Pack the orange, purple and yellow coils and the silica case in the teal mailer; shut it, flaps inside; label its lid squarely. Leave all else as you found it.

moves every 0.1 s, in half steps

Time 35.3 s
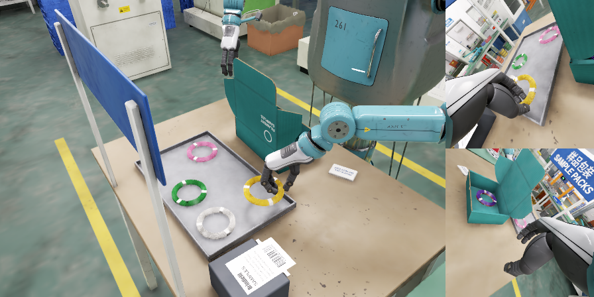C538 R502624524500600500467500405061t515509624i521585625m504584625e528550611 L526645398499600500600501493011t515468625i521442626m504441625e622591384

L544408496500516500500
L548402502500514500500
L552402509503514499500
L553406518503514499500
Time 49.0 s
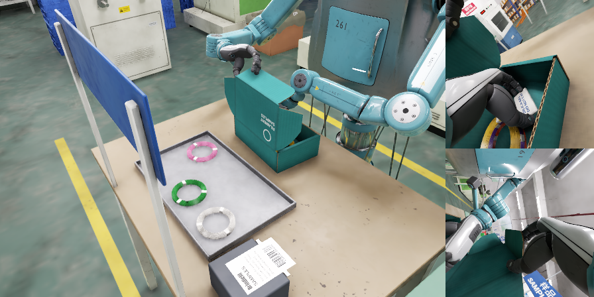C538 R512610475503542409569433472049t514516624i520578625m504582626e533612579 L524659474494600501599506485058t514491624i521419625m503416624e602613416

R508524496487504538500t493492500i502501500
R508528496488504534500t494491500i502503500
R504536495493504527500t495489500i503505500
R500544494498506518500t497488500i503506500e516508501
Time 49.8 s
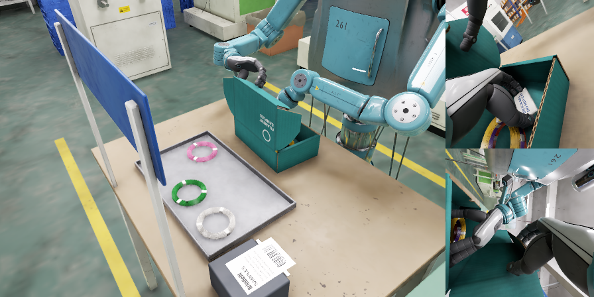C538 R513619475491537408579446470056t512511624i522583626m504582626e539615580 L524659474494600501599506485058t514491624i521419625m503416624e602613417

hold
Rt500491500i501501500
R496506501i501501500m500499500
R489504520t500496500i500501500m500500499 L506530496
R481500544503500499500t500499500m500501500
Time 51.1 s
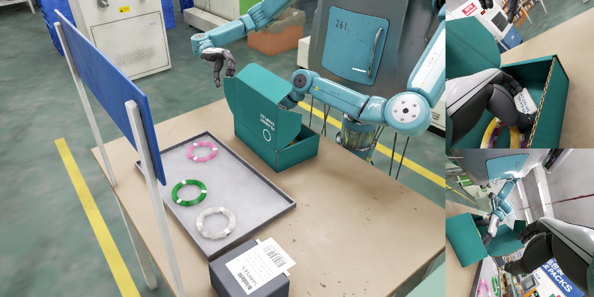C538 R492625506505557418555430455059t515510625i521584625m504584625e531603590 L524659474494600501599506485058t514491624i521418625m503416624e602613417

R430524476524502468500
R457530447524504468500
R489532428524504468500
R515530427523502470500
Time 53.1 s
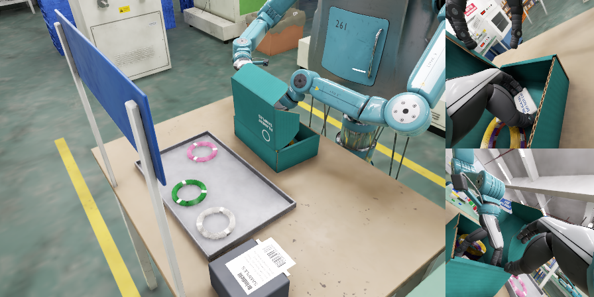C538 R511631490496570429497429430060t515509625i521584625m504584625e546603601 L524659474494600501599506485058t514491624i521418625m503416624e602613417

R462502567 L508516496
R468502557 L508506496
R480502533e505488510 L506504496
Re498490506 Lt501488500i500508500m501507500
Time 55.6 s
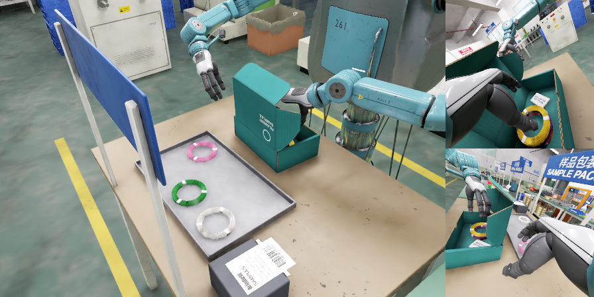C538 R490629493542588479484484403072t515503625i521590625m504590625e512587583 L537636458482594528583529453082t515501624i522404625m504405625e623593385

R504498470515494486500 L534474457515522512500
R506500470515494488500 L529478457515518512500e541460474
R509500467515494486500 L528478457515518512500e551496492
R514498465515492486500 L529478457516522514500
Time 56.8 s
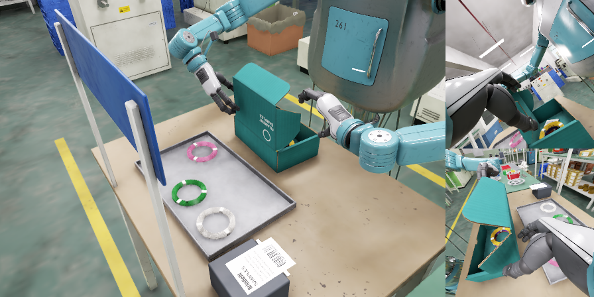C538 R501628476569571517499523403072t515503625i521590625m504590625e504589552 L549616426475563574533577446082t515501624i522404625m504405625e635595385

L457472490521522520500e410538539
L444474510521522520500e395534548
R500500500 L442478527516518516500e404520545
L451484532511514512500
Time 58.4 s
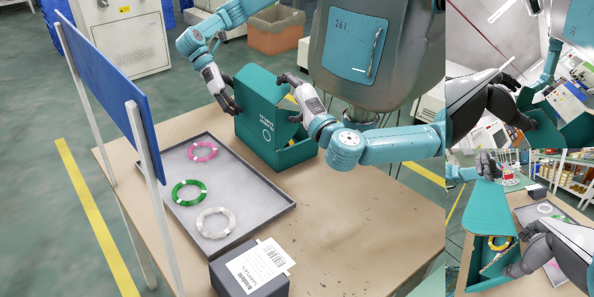C538 R505628473567574511490523403073t514502625i521590625m504590625e504588556 L534609435461546580520589459082t515502624i522404625m504405625e624609398

R512502485500500500500 L490500522489502494500
R506500487t501502500 L492500518486510493500
R503500492500498500500 L493502514483512494500t501500500
R501500496501498498500 L496502511481512494500
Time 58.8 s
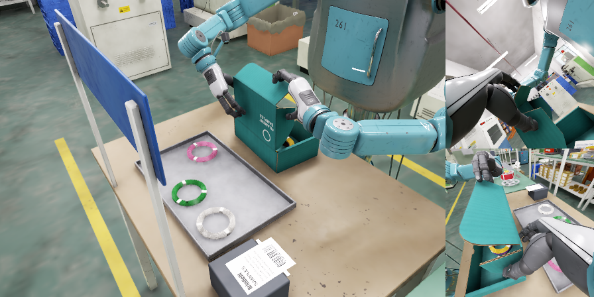C538 R506628470567574511491523403073t514502624i521590625m504590625e504589554 L533609439467556576522583449082t515502624i522404625m504405625e621606396

R503500499501498498500t502503500 L499502510480514491500
R502500501500498500500 L499504510478512490500
R502500501499498502500t502503500 L498504512477508494500
R502500501497498501500t502503500 L499506515474508495500t499500500
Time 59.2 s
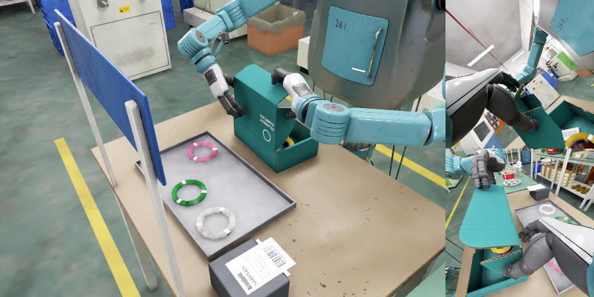C538 R507628470567573512493523403072t514503624i521590625m504590625e504589553 L533610441476569568522572434082t516502624i522404625m504405625e616601393

L499506515475506493500i499501500
R502500501 L500506513475504493500
R503500499499498502500 L501506511477500494500
R503500499t503503500 L499506510478498497500
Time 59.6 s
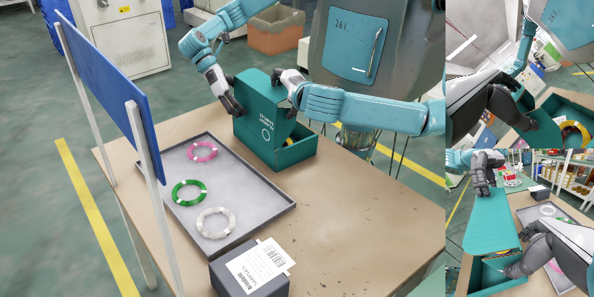C538 R507628471566574512494522403072t514503624i521590625m504590625e504589554 L533612443482581555523558422082t516502624i521406625m504405625e614597391

R504500499499498502500 L499508510478498497500t499499500i500499500e494478485
R504500499499496502500 L498510512476496496500i500498500
R504500499497496501500 L498510512474494495500i500497500
R506498500497496503500t503502501 L500510513476492496500
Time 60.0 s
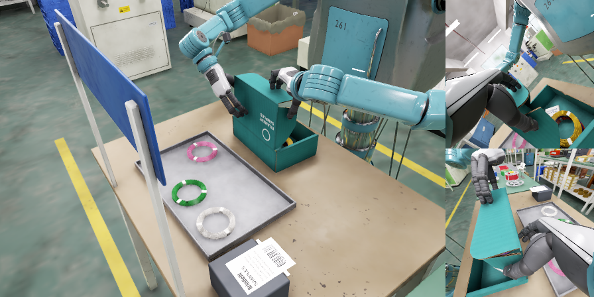C538 R508628471565575513496520402072t515504624i521590625m504590625e504589554 L533613445483590539526543414082t515502624i521405626m504404625e612592388

R508498503498498506500 L502512511478492497500
R506500500498500506500i501500500 L502510507485496499500i500501500
R504500499 L501506503i500501500
Lt499498501m499501501
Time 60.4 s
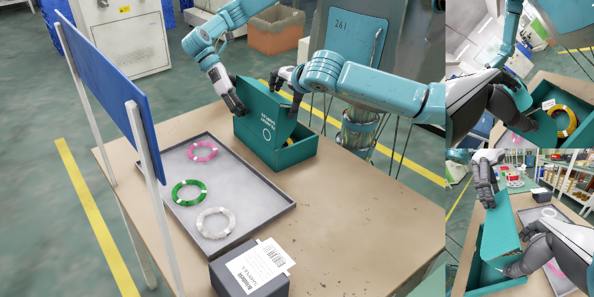C538 R508628471562577512496518402072t515503624i521591625m504590625e505590556 L533615446482594529529533410083t515502624i521405626m505404625e612590387

hold
Ri501499500
R505500504494500504500 L508510507497502503500m499501501
R512502508489500509500 L519516513494504506500t500498500i500501500
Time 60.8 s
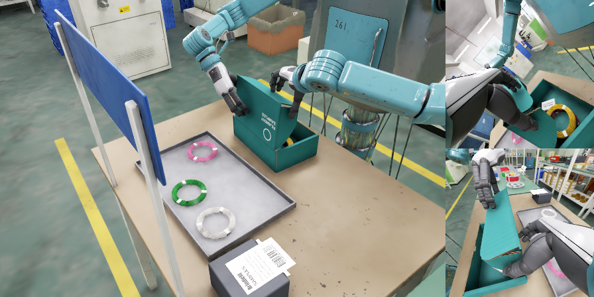C538 R509628472561579509495515401072t516504624i521591625m504590625e505590557 L535615446481594528528533410082t515502625i521405626m504404625e613590387

R517504512485500512500 L526520517490506509500t500494500i500504500m500503500
R519506513483500511500i500498500 L526522517490506511500t501489501i500507501m500505500
R520508511483500511500 L526524515490506511500
R518508510483500511500 L526526515489506509500t500493500i500504500m500505500
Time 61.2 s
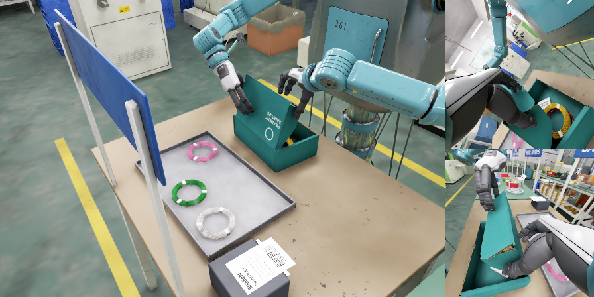C538 R512630473554584501494505400072t516504625i521591625m504590625e507591565 L539618449475594523522529407073t515496625i521411626m504405625e617592386

R518510510483498511500t501502500 L526528515489506509500t500498500i500500499
R518512510482498511500 L525528515488504511500t500500499i500498500m500504501
R518512510482498511500t500502500 L521530512488504511500i500498500m500504501
R516514510483496511500t500502500 L520532511486504510500
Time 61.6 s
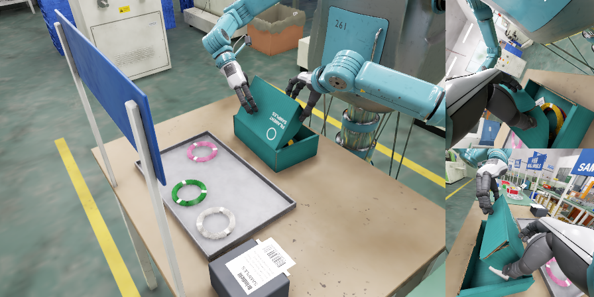C538 R516632476546588489496490401072t516504624i521591625m504590625e511593573 L545624453467593516515522404074t515497624i521410626m505406625e622593386

R514516509485494512500i501498501 L520532511486504510500t500500501
R514516509486494510500t500501500 L516532508486504510500m499504500
R514518509486494510500t499501500 L514534507486504510500t500499500
R513518506486494510500 L513534506484502509500t500499500i500499500
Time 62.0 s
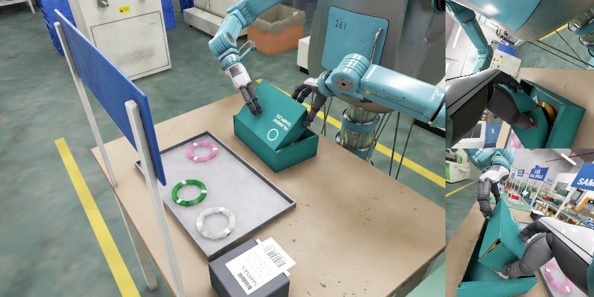C538 R518635477539590481501479402073t516503624i521592626m504590625e514595578 L548631454460591508511513401075t516499625i521410626m505407625e625595386

R509512505491494508500 L509524505489500507500
R506506502t499502500i501496500
hold
Rt498502500
Rt498501500i502498500m500502500
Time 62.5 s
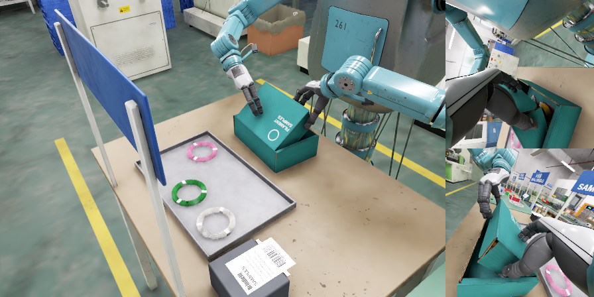C538 R518636477537590479503476403073t516502624i521592625m504590625e515595580 L549633455458591505510510401076t516500625i521410626m505407625e626596387

R504506501499498502500t498499500i502500500m500504500 L498508499496498501500t499500500i500498500m499501501
R506510502497496503500t498498500 L500516500492496504500t500502500i500495500m499498501
R508512503496492505500t499498501i502500501 L503522503489496507500t500504499i500493499m499496500
R508512503497490508500 L503524503489496509500t500504500m499496500
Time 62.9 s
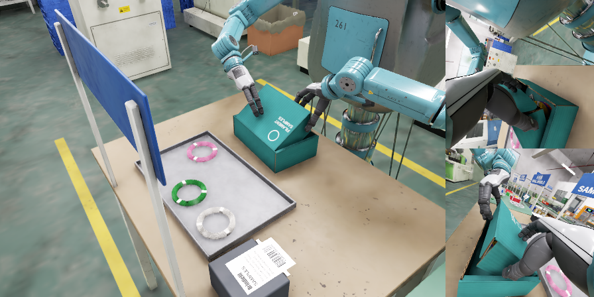C538 R519638478535591478505474404079t514499624i521593625m504594625e516596580 L550635455456590500511506401082t516502624i521405626m505405626e627598387

R508508501509488511500 L505524504489496507500m499496500
R506504500520484515500t500499500i502500500 L505522504491492508500t499501500i500499500
R507502498528484518500t501504500i500497500m500498500 L506518502493490508500
R507502498530486519500t501509500i500494500m500496500 L506512502494490506500t498499500m498499500
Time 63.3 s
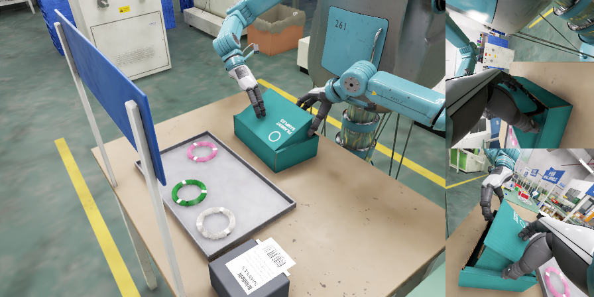C538 R519638478527596490516485402080t514499625i521594625m504594625e513594576 L551640456451587492515500401089t516505624i521402625m505401625e630601389

R505504498526490517500t501513501i500491501m500495500 L508504501497492503500t499499500
R504506499523494514500t500497499i501500500m500502500e481488468 L513498500t500499500
R506508502521496513500t500495499 L520492496m497502500
R506508502518496515500t500493499 L529490491
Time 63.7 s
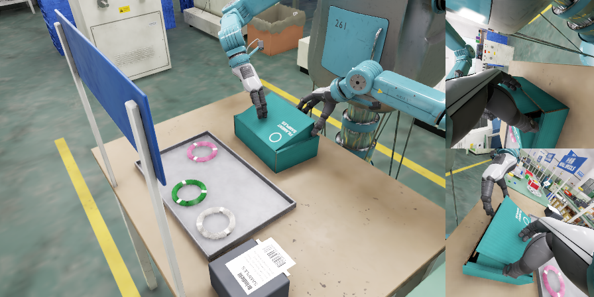C538 R520638478517598505521501402077t515502625i521595625m504593625e509592570 L554640456450586489518498402088t515504624i521402625m504399625e634601390

R506510500515496518500t500497499 L536486481m498503500
R506512500510498520500 L541482467m501502500
R508518503502500524500t500501500 L538478458m502501500
R507522504493500525500 L535474455500500500500
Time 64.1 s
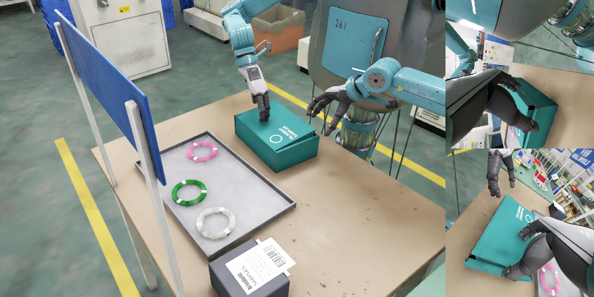C538 R521640478502599510522509403080t515499624i521595625m504594625e509593568 L562636449450586489519499402087t515504624i521402625m503402625e643594385

R506524506490500524500i500498501 L526476462
R506522506488500523500 L517480470
R502516505492502516500 L508488482
L503494492
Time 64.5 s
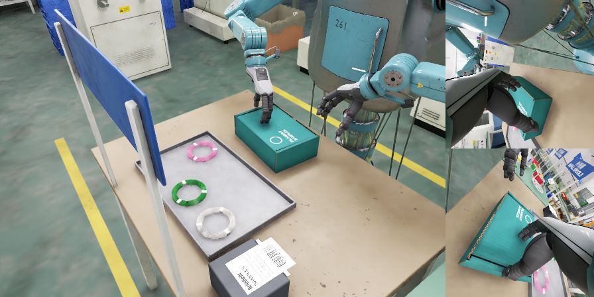C538 R522642478487599500520503402079t515500624i521593626m504594625e512595573 L567632443450586489519498402086t515504624i521402625m504402625e650586381

Ri501499500
R497514503506500502500
L500502500
Ri501500500
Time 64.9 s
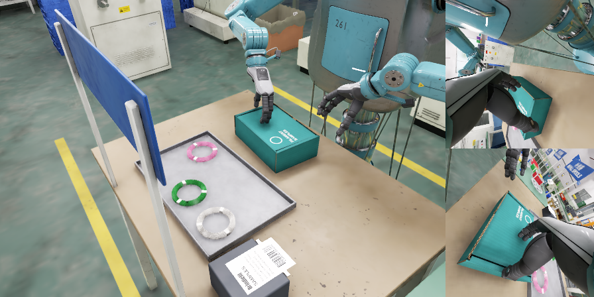C538 R522642478486599499520502402079t515500624i521593625m504594625e512595573 L567632443450586489519498402086t515504624i521402625m504402625e650586381

hold
hold
R496488505
R492466510
R489450513
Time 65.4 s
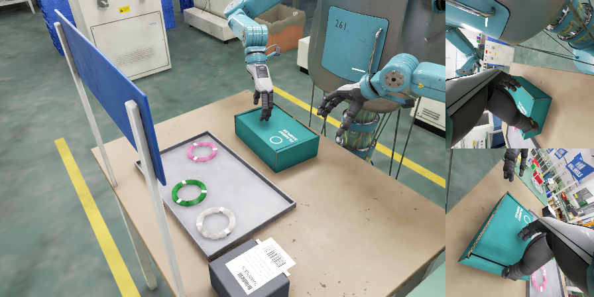C538 R521639479486599501520504402079t515500624i522593626m504594625e511593573 L567632443450586489519499402086t515504624i521402625m504402625e650586381

R489454520i499500500
R493472514
R496490505
hold
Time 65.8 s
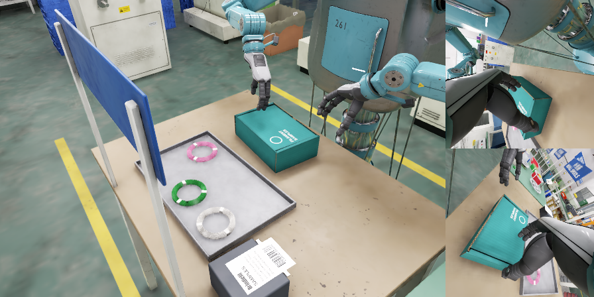C538 R520633482486599502520505402079t515500624i521593626m504594625e510589575 L567632443450586489519498402086t515504624i521402625m504402625e650586381

hold
R500500500
B499500499
B491501491
B478503480
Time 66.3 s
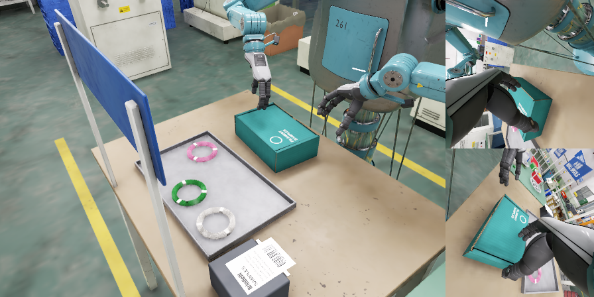C538 R521633485486599503518505402079t515500624i521593626m504594625e512589577 L567632444450586490517499401086t515504624i521402625m504402625e650586382

B469504473
B472503476
B486501487
hold
